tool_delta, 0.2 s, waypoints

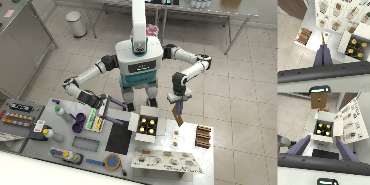R -124 965 376, 70 71 -10, -14 0 -99, 101. L 228 971 387, 13 93 -35, -95 1 -32, 2. Base. Camera 1315, -2 88 48, 100 2 0

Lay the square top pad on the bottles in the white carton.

R500500500 L498521485494503517498 B500500500
